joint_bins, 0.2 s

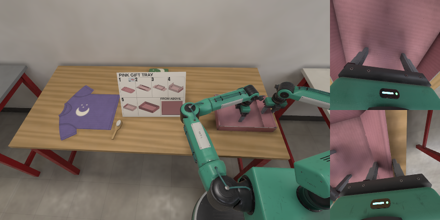R joints 97 36 -99 98 96 -83 62, 597 -147 845, 0 4 -100, -1 -100 -4, 43. L joints 86 19 -87 89 86 -91 -20, 600 20 815, 0 -1 -100, -100 0 0, 96. Torso joints 484. Base. Camera -63 437 1777, 58 6 -81, 5 -100 -4

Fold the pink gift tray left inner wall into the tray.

127 127 125 128 124 126 129 87 128 128 128 128 128 128 128 222 128 128 128 128
